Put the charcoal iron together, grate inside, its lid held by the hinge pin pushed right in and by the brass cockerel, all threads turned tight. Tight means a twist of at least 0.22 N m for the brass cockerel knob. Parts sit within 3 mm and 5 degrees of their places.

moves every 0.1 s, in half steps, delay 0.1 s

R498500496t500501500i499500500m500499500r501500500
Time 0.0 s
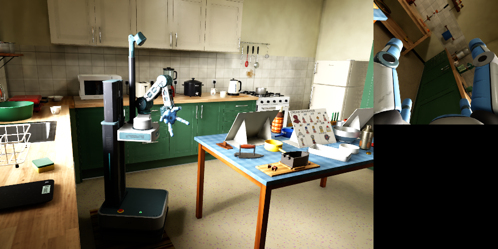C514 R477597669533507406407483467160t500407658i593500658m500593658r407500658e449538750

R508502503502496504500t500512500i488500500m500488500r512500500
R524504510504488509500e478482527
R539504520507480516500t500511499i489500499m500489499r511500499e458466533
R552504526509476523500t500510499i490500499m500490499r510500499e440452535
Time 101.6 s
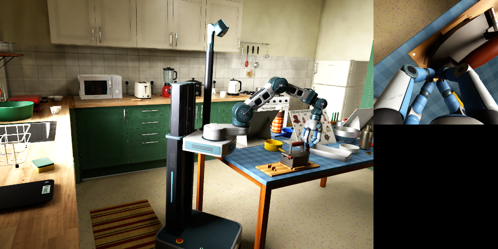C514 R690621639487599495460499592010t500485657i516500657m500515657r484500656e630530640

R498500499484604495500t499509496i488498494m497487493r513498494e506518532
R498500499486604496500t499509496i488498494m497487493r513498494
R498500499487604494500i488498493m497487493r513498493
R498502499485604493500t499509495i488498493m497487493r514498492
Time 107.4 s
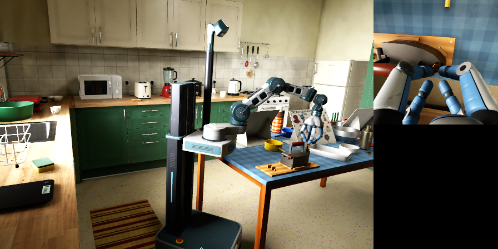C514 R691614640488599494599512489024t500479657i521500658m500522658r479500657e629530644

R497502501515398507500
R497502498513396506500
R498502496513396506500
R497502498513398506500
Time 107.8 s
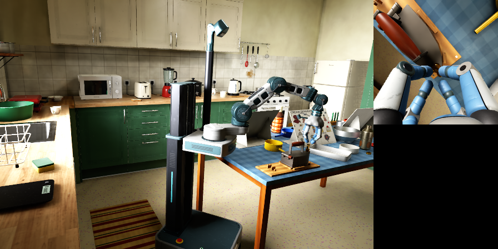C514 R691615640487599494577514562024t500479657i521500658m500522658r479500657e629529641

R497500498514402504500
R498500499511418505500
R498504499510436504500
R497512498506454502500
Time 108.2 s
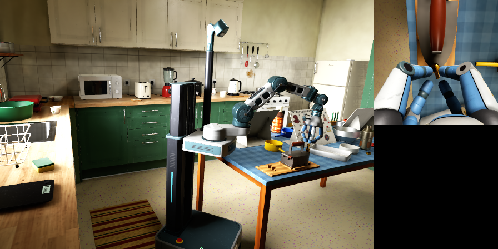C514 R691615640487599494522508597024t500479657i521500658m500522658r479500657e629529638

R493518496504470500500t500504500i494500499m500494499r505500500
R492528497502484501500
R495534497t500504500i495500500m500495500r505500500
R495524497t500504500i496500500m500501500r505500500
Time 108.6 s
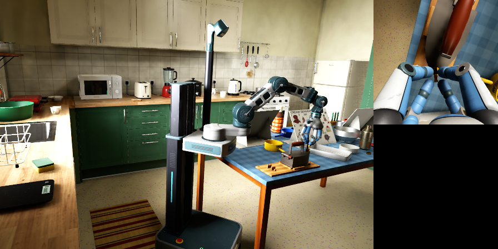C514 R690619640487599494501506600017t500482657i517500657m500517657r483500657e630529637

Rt500502499i497500498m500496498r503500498
R497504498t500505497i492500495m500490495r509500495
Rt500508495i486500492m500484492r514500492
R497502498500504500500
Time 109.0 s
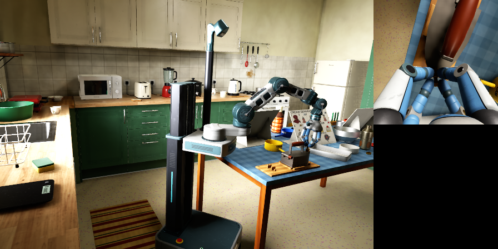C514 R690621639487599494502506600014t500483657i516500657m500517657r485500657e630530637

R497502498498524499500t500505498i491500496m500490495r508500496
R497502498495548497500t500504498e508510524
R497502498490574496500
R497502498487592494500t500506497i490500495m500489494r510500495
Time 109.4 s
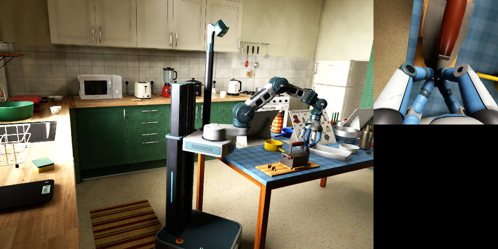C514 R690621639487599495526508596014t500483656i515500657m500516657r485500657e630530639

R497502498487600494500t500507497i489500494m500487494r512500494
R497502498487604494500t500508496i487500493m500486493r513500493
R498502499486604496500
R498502499487602494500i488500494
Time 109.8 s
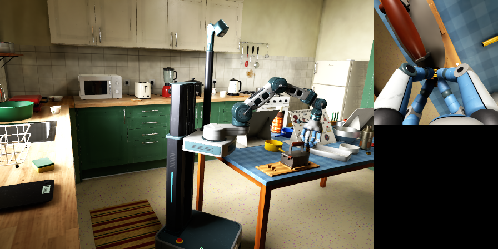C514 R690621639487599495585514551013t500484656i514500656m500516656r485500657e630530641

R497500498487602494500
R497500498487604494500
R498502499485604493500
R497502501485604493500e503518533
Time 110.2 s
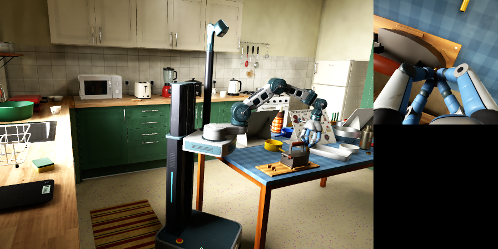C514 R690621639487599495596512476013t500484656i514500656m500516657r485500657e630531644

R497502501484602495500
R497502501484602495500
R498502499485602493500
R498502499485604493500
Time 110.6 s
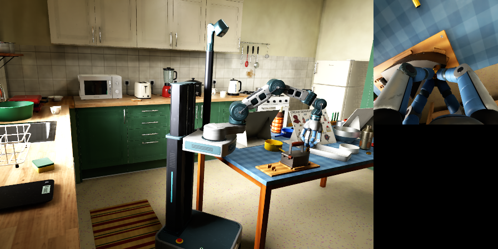C514 R690621639487599495552502415013t500484656i514500656m500516657r484500657e629534647

R498502499486604496500
R498502499486604496500
R498502499484602495500r514501492e503526528
R498502499484602495500
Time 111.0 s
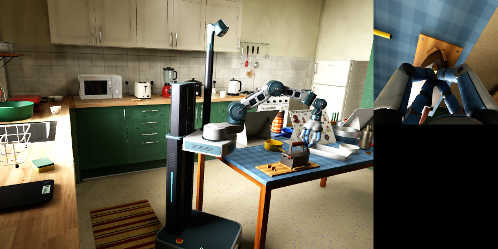C514 R690621639487599495477493403012t500484656i514500656m500515657r484500657e629537649

R498502499484604495500
R500502500484604495500
R500502500486604496500
R498502499487600494500t500504498i491501495m500489494r510501494
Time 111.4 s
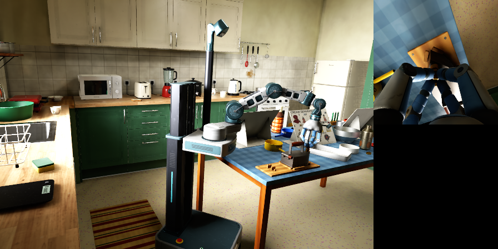C514 R690621639487599495416486448012t500485655i515500656m500516657r485500656e628541652

R498502499489582495500t500501499i497500498m500496498r503500498
R498502499490560496500t500499500i501500500m500501500r499500500
R498502499496534500500t500497500i502500500m500503500r497500500
Rt500498500
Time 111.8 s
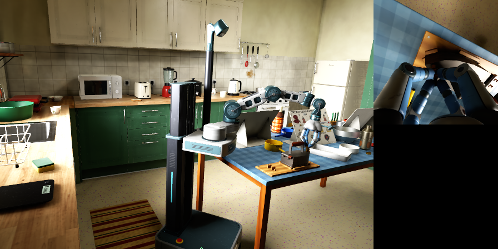C514 R690621639487599495401487500015t500483656i516500657m500517657r484500656e628545654

R498502499500502500500
hold
hold
R500490500i500500499
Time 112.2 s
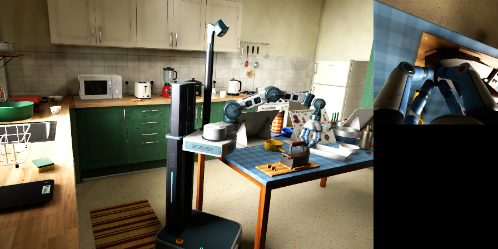C514 R690621639487599495401487503019t500481656i518500657m500519657r482500656e628545654

R500478500500498500500
R500472500502488501500
R500476500503472502500t500501500
R499486497508442503500t500499501i502500501m500501500r498500501
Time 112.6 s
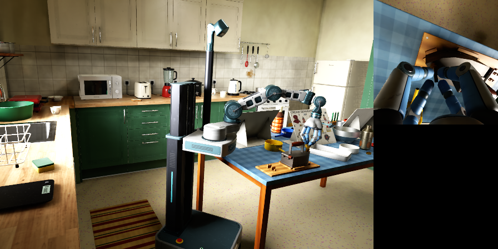C514 R691616640487599494401487496019t500482656i518500656m500519657r482500656e629541653

R497498498511412505500t500498501i503500501m500502500r497500501
R496502500513400506500t500497501
R498502499516398505500t500498501i502500501
R498500499516398505500
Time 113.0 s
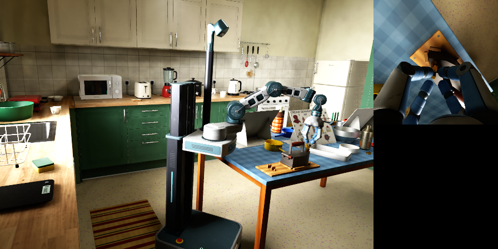C514 R691615640487599494424486437022t500480657i520500657m500521657r479500657e629535650

R497500498513398506500
R497502498513396506500
R498502499516396505500
R498502496516398505500
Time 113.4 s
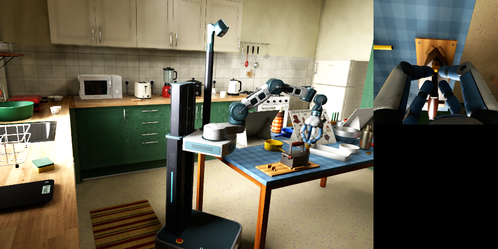C514 R691615640487599494491493401023t500479657i521500657m500521657r479500657e629531646

R498502496513398506500
R498500499513398506500
R497500501515398507500
R497502498515398507500
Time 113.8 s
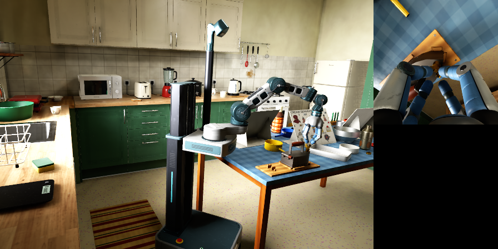C514 R691615640487599494563503422023t500479657i521500657m500521657r479500657e629529643

R497502498515396507500e508508503
R497502498514396504500
R498500499514398504500
R498500496513398506500
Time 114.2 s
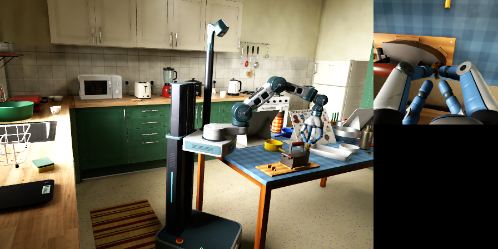C514 R691615640487599494599512489023t500479657i521500657m500521657r479500657e629528640

R498502496513398506500
R497502501513398506500
R498502499515396507500
R498502496515396507500
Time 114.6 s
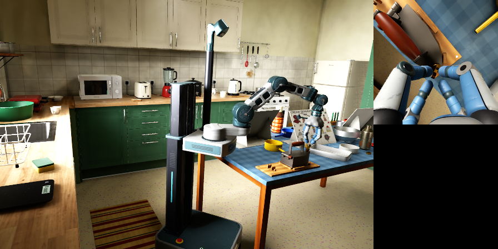C514 R691615640487599494578514562023t500479657i521500657m500521657r479500657e629528637

R498502496513400506500
R496500500511418505500
R497502501508438503500
R497510498506456502500
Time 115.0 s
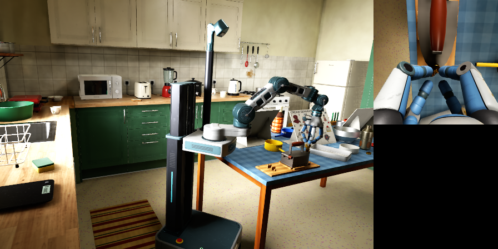C514 R691615640487599494521508597023t500479657i521500657m500521657r479500657e630529634

R495520497504468500500t500504500i495500500m500496500r504500500
R493530496503484499500
R492534497502496501500t500505500i495500500m500496500r504500500
R495522497t500499500i499500500m500496500r504500500
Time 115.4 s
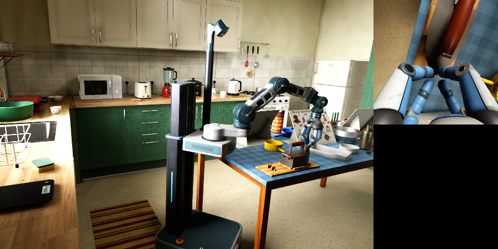C514 R690619639487599494502506600017t500482657i518500658m500518657r482500657e630530633

R498510499500500500500t500499500i500500499m500496500r499500500
Rt500503499i495500498m500497499r503500499
Rt500508497i489500495m500492496r509500496
R497502498500504500500t500511495i483500492m500487492r515500492
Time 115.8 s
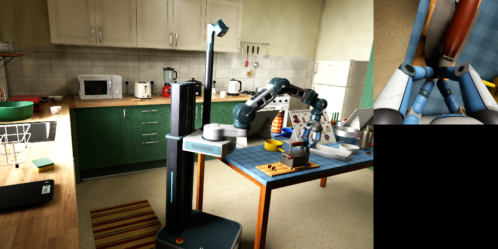C514 R690621639487599495502506600014t500483657i518500658m500516657r483500657e630530633

R498502499497524498500i483500492m500486492r515500492
R498502499493548496500
R498500499490574496500m500488493
R498500499489592495500i485500492
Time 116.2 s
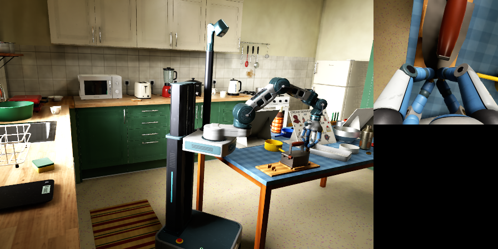C514 R690621639487599495526509596011t500484657i516500657m500515656r484500657e630530634

R498502499487600494500
R498500499485604493500
R498500499484604495500
R498500499486604496500
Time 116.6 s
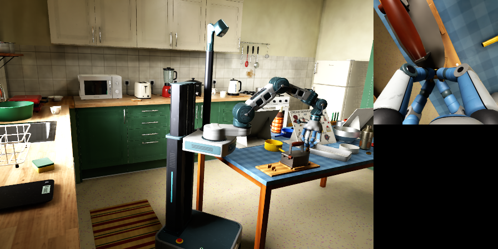C514 R690621639487599495585514551011t500484657i516500657m500515656r484500657e630529637

R497502498487604494500
R497502498485602493500i486501493m500489495r514501493
R497500498484602495500
R498502499486604496500e506518535
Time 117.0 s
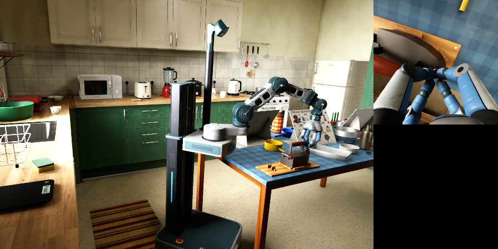C514 R690621639488599495596511476011t500485657i515500657m500515656r484500657e630529640

R498502499486604496500
R497502498486602496500
R498502499486602496500
R498500499486604496500i487501493m499488494r514501492
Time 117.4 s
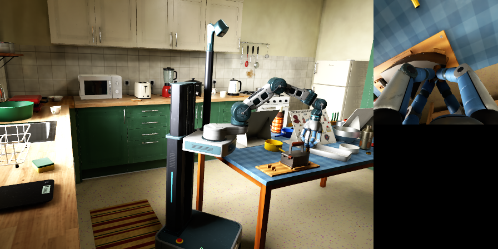C514 R690621639487599495552502415011t500485656i515500656m500515656r484500657e630531643

R498500499486604496500i487501493m499488494r514501492
R498500499485602493500i487502493m499488493r514502492
R497500501485602493500i487502493m499488493r514502492
R498500499487604494500i487502493m499488493r514502492
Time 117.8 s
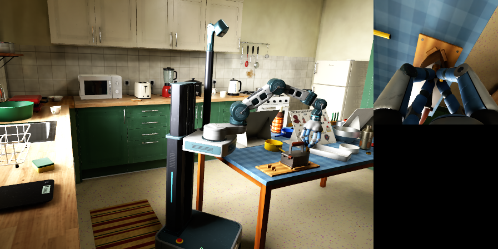C514 R690621639487599495478492403011t500485656i515500656m500516657r484500657e629533646

R498500499486604496500t500507497i486502494m499486493r514502493
R498500499484602495500i486502494m499486493r514502493
R498500499484602495500i486502493m499486492r514502492
R498502499485600493500t500505497i489502494m499489494r510502494
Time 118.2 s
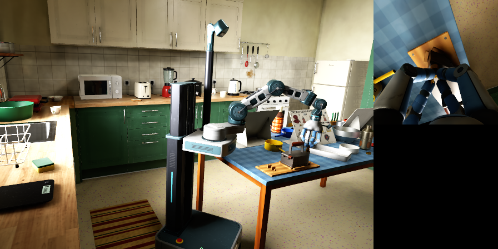C514 R690621639487599495416486447011t500485656i515500657m500516657r485500657e629535648

R498502499489584495500t500502499i496501498m500496498r504501498
R498502499490562496500t500499500i501500500m500501500r499500500
R498502499494534498500t500497500i503500500m500503500r497500500
Rt500497500i503500499m500503499r497500500
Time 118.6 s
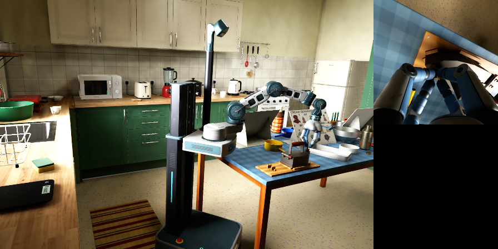C514 R690621639488599495401488501014t500484656i517500658m500517657r483500657e628537650

R498502499i502500499r498500500
Rt500499500m500502500
R497500498r499500500
R498490499
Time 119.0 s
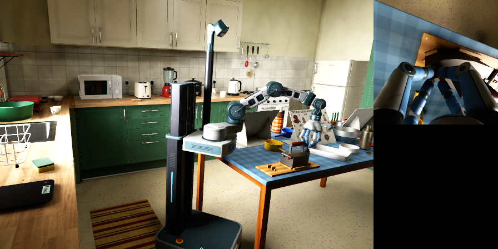C514 R690621639487599495401487502019t500482656i519500657m500520657r480500657e629537650

R500478500500498500500
R502472501502488501500
R500476500503474502500i501500500
R499486497508442503500t500498501i502500500m500501500r499500500
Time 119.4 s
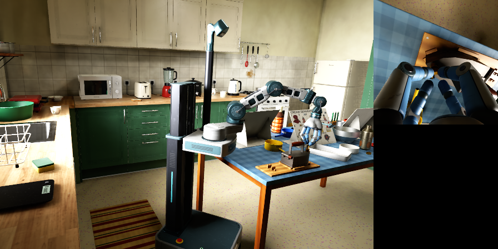C514 R691616640487599494401487496019t500482656i519500657m500520657r480500657e628535650

R498496499511412505500
R497502498513400506500t500498501
R497502498515398507500t500498501i501500501r499500501
R497500498515396507500
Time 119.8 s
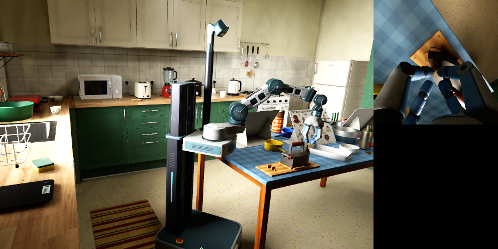C514 R691615640487599494424486437022t500480657i521500657m500521657r479500657e629532646

R498502499514396504500
R498502499514398504500
R497500498515398507500
R498502496515398507500
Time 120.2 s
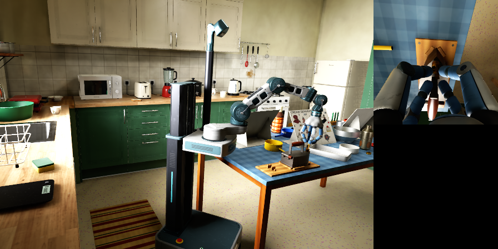C514 R691615640487599494490493401023t500479658i522500658m500521657r478500658e629530643

R498502496513398506500
R497502498513396506500
R497500501516396505500
R498500499516398505500
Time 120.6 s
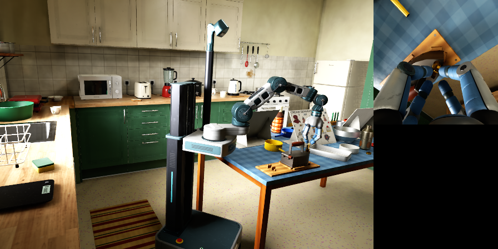C514 R691615640487599494563504422023t500479658i522500658m500521657r478500658e629529640

R498502496513398506500e508510505
R497502498513398506500
R497502501513396506500
R497502498513396506500
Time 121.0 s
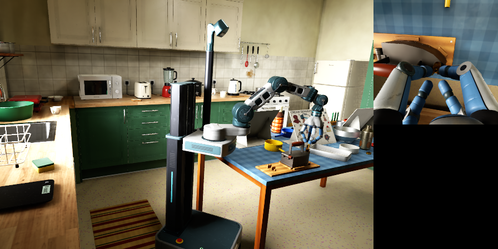C514 R691615640487599494599512489023t500479658i522500658m500521657r478500658e629528637

R498502496515398507500
R498502499515398507500
R498502499513398506500
R497500498514396504500
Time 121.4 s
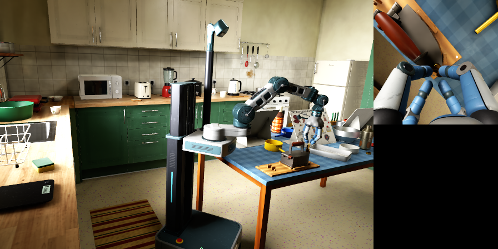C514 R691615640487599494577514562023t500479658i522500658m500521657r478500658e630529634

R497500498514400504500
R497500498511418505500
R498502499507438504500
R496512500505454503500
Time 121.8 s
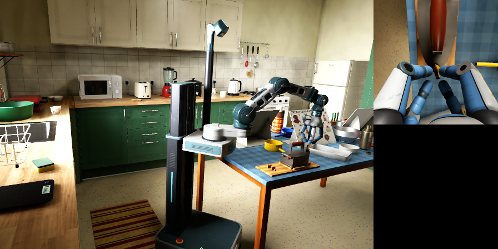C514 R691615640487599494522508597023t500479658i522500658m500521657r478500658e629530632

R494520498506468502500t500505500i494500500m500496501r506500500
R493528496503484499500
R493532496t500505500i494500500m500495500r506500500
R494522498500500500500t500505500i494500500m500499500r506500500
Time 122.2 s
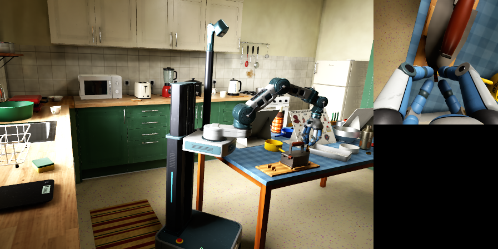C514 R690620640487599494502506600017t500483658i517500658m500519658r483500658e630531631

R497510498t500503498i495500497m500495497r505500497
Rt500506496i490500494m500490495r509500494
Rt500509494i485500490m500484491r514500491
R497504498500504500500i485500492m500485492
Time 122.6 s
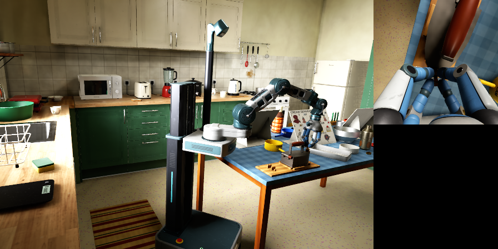C514 R690621639487599494502506600014t500484657i516500657m500517657r485500657e630531631

R497502498498524499500m500486493
R497502498495548497500
R497502498490572496500
R497502498487592494500
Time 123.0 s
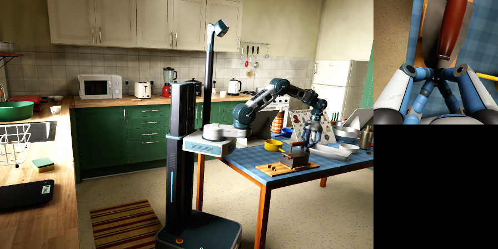C514 R690621639487599495526508596013t500484656i515500657m500516657r485500657e630531632

R498502499487602494500
R497502498487602494500
R497502498486602496500
R498502499486602496500
